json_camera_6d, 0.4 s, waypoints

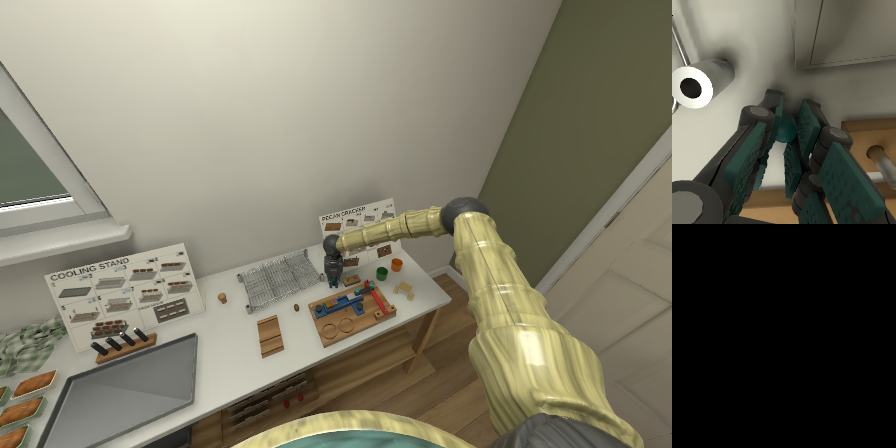R -11 270 1049, 0 81 59, 100 -1 2, 13. Base. Camera 863, 0 -80 -60
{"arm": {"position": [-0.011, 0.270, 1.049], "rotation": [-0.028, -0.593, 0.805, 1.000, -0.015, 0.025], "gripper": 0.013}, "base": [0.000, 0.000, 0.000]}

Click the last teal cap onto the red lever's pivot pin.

{"arm": {"position": [-0.001, 0.221, 1.010], "rotation": [-0.119, -0.591, 0.798, 0.993, -0.067, 0.098], "gripper": 0.000}, "base": [0.000, 0.000, 0.000]}
